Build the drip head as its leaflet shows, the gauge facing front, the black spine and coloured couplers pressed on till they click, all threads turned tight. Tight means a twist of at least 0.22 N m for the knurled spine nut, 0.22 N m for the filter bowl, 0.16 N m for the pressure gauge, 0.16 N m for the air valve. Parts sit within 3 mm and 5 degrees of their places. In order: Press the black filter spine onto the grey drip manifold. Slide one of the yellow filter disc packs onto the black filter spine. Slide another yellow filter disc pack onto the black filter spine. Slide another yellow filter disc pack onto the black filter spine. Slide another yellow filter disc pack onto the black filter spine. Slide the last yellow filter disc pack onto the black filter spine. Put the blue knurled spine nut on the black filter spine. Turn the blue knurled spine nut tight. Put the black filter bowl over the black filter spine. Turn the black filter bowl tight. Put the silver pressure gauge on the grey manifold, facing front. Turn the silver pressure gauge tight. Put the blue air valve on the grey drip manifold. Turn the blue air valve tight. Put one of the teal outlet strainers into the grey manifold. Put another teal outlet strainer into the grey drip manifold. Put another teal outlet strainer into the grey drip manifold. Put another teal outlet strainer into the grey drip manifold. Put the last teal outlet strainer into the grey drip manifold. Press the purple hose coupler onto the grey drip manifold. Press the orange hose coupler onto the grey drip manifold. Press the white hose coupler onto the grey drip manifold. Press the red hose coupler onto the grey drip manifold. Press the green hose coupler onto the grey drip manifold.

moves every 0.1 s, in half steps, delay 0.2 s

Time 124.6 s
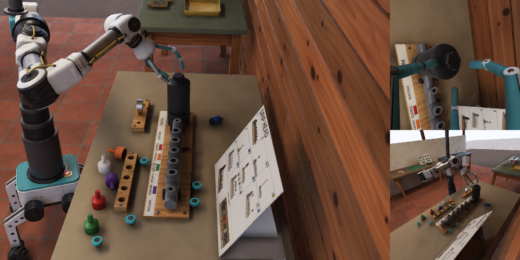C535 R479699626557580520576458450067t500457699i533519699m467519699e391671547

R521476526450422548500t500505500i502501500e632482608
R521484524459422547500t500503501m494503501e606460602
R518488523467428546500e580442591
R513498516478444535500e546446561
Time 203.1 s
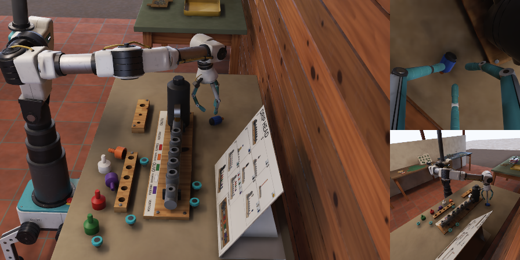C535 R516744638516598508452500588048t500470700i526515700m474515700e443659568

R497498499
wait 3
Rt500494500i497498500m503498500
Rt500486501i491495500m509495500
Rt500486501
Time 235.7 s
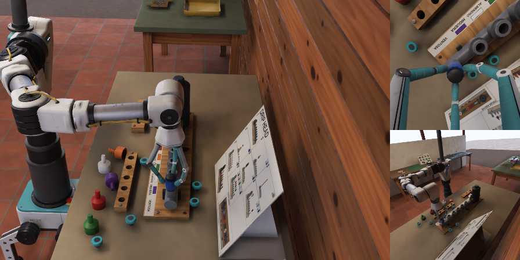C535 R479729509500600500591500541036t500476699i521513699m480513699e390662498

R497496503500380500500t500498500m498501500
R496498502500372500500t500498500
R498498501500368500500m498500500
R499498503500368500500
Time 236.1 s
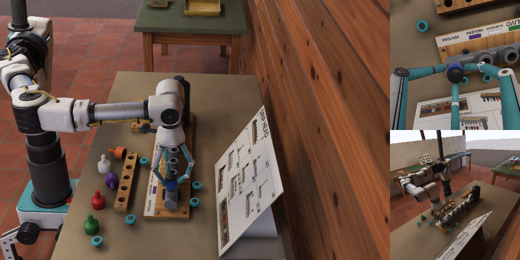C535 R479729509500600500544500590042t500473699i524514699m477514699e390662499

R497496503500368500500i501501500e503500501
R497496503500368500500
R497496503499368498500
R499496503499368498500
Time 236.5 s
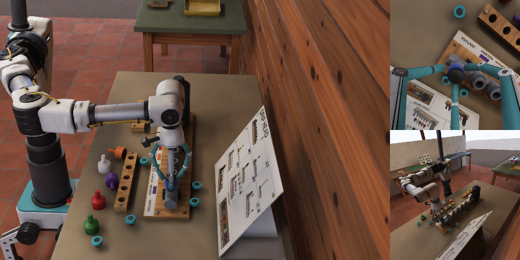C535 R479729509500600500464500593044t500472699i524514699m476514699e391662499

R498496501500368500500
R499496503500368500500e505498502
R497498503500366500500
R497496503500366500500
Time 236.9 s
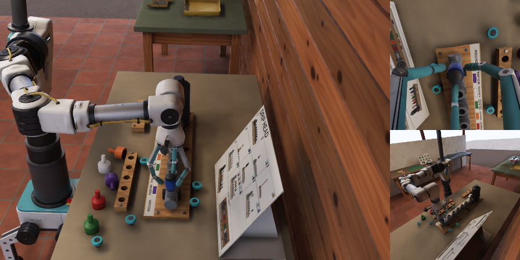C535 R479729508500600500407500537044t500472699i525514699m476514699e391663499

R496496502500368500500
R498496501500368500500
R497498503500368500500
R497498503500368500500e503500501
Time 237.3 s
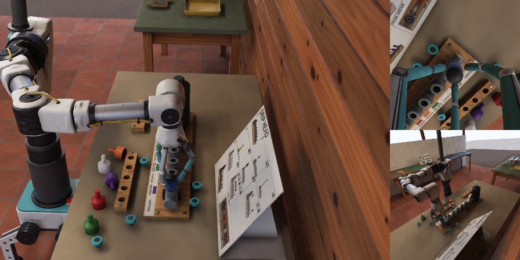C535 R479729509500600500406500466044t500472699i525514699m476514699e391663499

R497496503500368500500
R499496503502368499500
R497498503500368500500
R498498501500368500500
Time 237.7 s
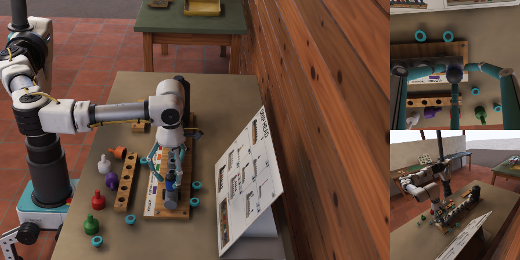C535 R479728509500600500461500408044t500472699i525514699m476514699e391663499

R498496501500370500500e503500501
R498496501500388500500
R497496503500412500500
R497496503500446500500
